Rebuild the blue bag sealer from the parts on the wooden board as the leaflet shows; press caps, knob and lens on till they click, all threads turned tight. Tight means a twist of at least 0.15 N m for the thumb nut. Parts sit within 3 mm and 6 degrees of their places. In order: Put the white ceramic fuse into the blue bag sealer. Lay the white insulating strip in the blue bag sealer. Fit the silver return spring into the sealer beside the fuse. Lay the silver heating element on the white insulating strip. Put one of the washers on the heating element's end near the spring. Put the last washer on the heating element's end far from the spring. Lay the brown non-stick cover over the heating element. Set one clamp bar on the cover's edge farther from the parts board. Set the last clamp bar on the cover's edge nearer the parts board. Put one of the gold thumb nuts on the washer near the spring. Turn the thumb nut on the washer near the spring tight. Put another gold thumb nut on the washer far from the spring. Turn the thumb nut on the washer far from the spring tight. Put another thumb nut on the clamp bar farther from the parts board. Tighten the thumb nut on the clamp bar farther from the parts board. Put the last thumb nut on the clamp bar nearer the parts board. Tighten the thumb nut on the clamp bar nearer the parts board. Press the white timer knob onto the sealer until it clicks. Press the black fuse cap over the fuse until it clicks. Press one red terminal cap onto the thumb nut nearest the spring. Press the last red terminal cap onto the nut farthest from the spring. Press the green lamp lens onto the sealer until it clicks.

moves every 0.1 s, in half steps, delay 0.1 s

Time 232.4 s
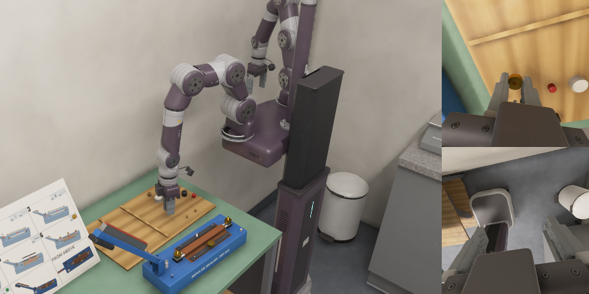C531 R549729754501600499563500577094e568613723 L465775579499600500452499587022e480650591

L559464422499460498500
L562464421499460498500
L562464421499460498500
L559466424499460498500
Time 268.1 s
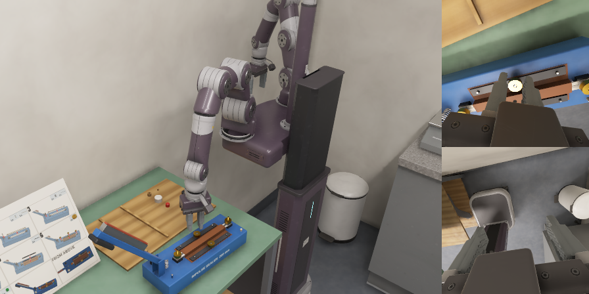C531 R550729754500600500563500577094e568613723 L488767551500600500593500536026e499645576

L436506587500480500500
L434508588500480500500
L435508592502480501500
L436508589501480502500
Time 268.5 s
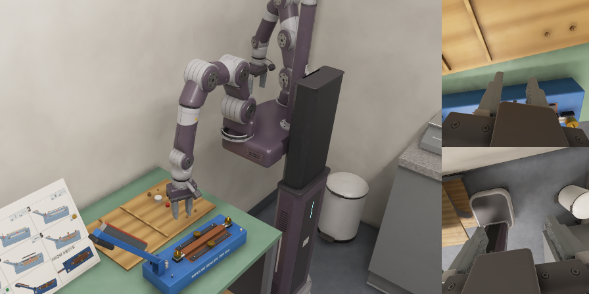C531 R549729754500600500563500577094e568613723 L475768568501600499588500548038e489644586

L436508589501480502500
L438510589502482501500
L441508582502484501500
L452506566501486502500
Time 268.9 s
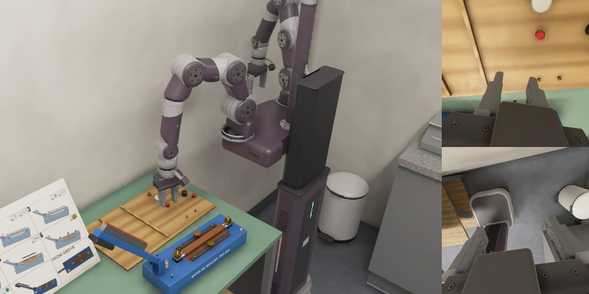C531 R549729754500600500563500577094e568613723 L461769586501600499580500559038e478645597

L468504545501490502500
L483502525502494501500
hold
hold
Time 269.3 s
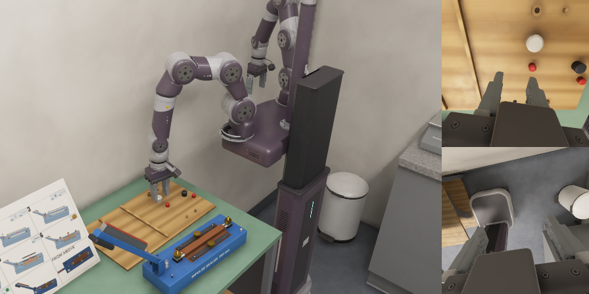C531 R549729754500600499563500577094e568613723 L454771597501600500576500565038e473647605

hold
B496500500
B484501500
B468501501
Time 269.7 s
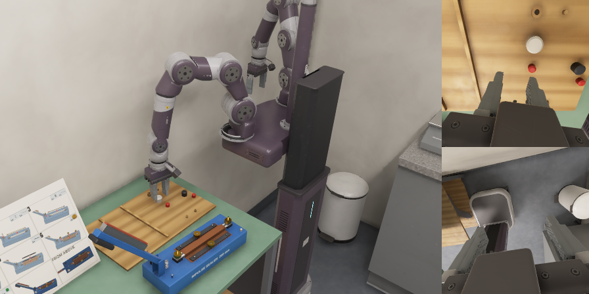C531 R549729754501600499563500577094e569613722 L454771597500600500576500565038e473647604

B454502502
B448502502
B450502502
B462501501
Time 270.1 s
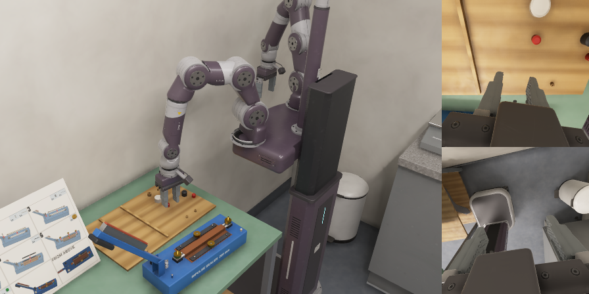C531 R562729743500600499563500578094e581613711 L467771585500600500575500566038e486646592

L492500508498500499500 B478501501
hold
hold
hold
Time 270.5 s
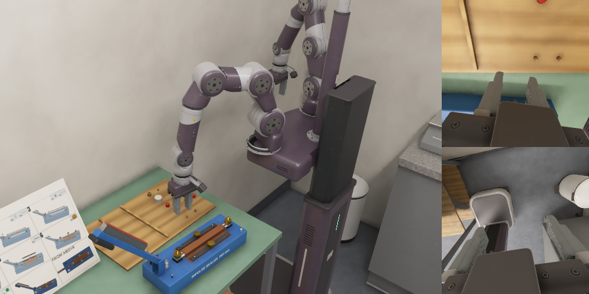C531 R570729736500600500563500578094e588613705 L475771577500600500575500566038e494647586

hold
hold
hold
hold
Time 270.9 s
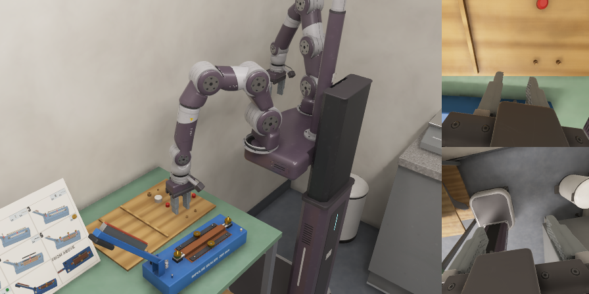C531 R569729736500600499563500578094e589613704 L475771578500600500575500566038e494646586

hold
L487502519500494500500
L474504537500488500500
L458508557500482500500
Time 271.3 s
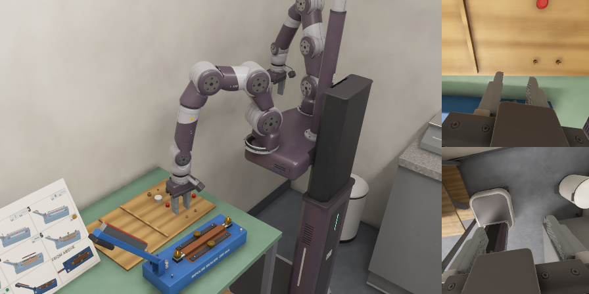C531 R569729736500600499563500578094e589613704 L474771579500600500574500567038e493647587

L446510571500476500500
L440510581500474500500
L439510583499472502500
L440510581501474502500
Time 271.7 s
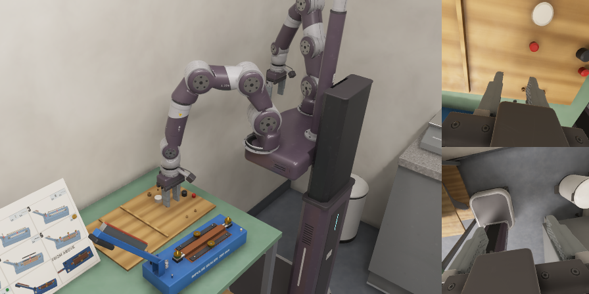C531 R569729736500600500563500578094e589613704 L463773593501600499563500578038e487650597

L445510575501476502500
L458508557502482501500
L471504540502486501500
L484500521
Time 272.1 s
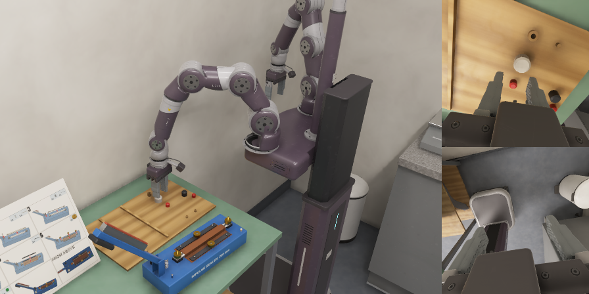C531 R569729736501600499563500578094e589613704 L452775608501600499549500587038e482655608

hold
hold
hold
L502514501
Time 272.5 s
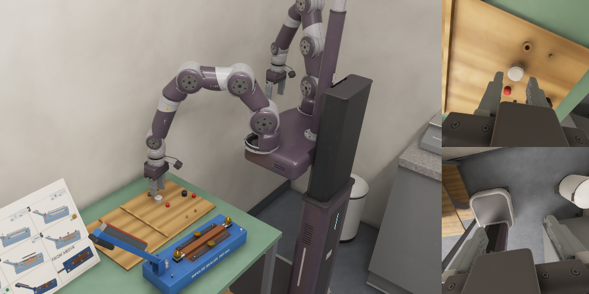C531 R570729736500600499563500578094e589613704 L450776610500600500546500589038e481656609

L504528501
L504536501
L504534501
L504528499
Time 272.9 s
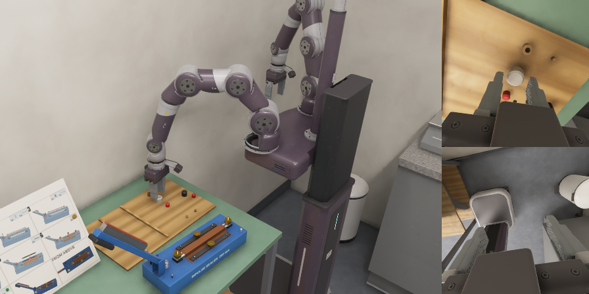C531 R569729736501600499563500578094e589613704 L450781611501600500546500589038e479660610

L504518499
hold
L500500500499500502500
hold
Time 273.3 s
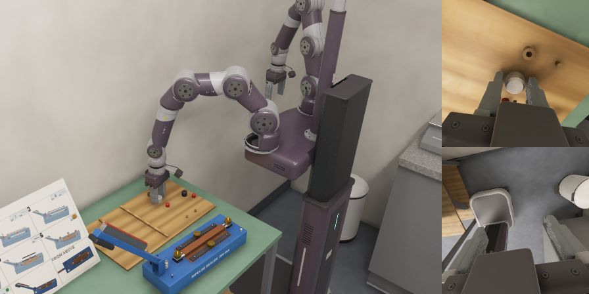C531 R569729736500600499563500578094e589613704 L450785611501600500546500589038e478664610

L502498499500500500462
hold
hold
hold
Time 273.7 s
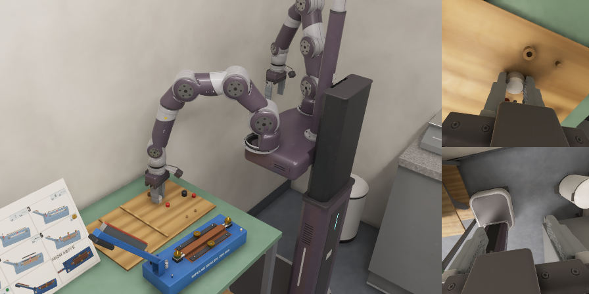C531 R569729736501600499563500578094e589613704 L450785611500600500546500589029e478664610

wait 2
L504482491
L508466477
L515460450
L524464424
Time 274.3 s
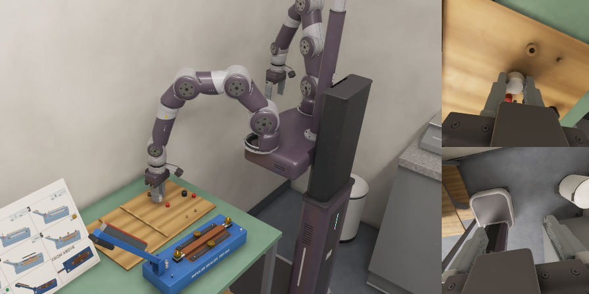C531 R569729736501600499563500578094e589613704 L451782609500600500546500589029e479660608

L531466407500498500500
L532470401
L533470397
L535470398
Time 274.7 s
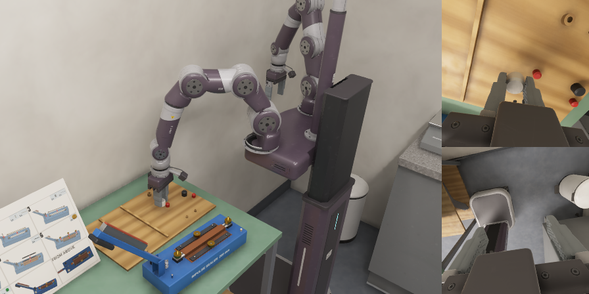C531 R570729736500600499563500578094e589613704 L456775591499600501545500589029e484654596

L535470398
L535472398498498499500
L535472396
L534472395
